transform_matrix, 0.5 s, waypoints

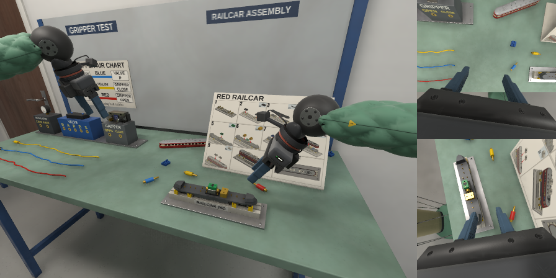R 605 -65 109, 0 56 -83, 100 4 3, 42. L 540 454 242, 31 -2 -95, -6 -100 0, 75. Base. Camera 156 -158 405, 81 42 -40, 45 -89 -3
right matrix: -0.047 0.999 0.003 0.605 0.829 0.038 0.557 -0.065 0.557 0.028 -0.830 0.109; gripper: 0.042
left matrix: 0.949 -0.064 0.308 0.540 -0.062 -0.998 -0.018 0.454 0.308 -0.002 -0.951 0.242; gripper: 0.075
base: 0.000 0.000 0.000

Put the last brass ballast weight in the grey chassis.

right matrix: 0.092 0.992 0.091 0.703 0.824 -0.127 0.552 -0.205 0.559 0.024 -0.829 0.114; gripper: 0.040
left matrix: 0.796 -0.318 0.515 0.675 -0.267 -0.948 -0.173 0.376 0.544 0.000 -0.839 0.172; gripper: 0.039
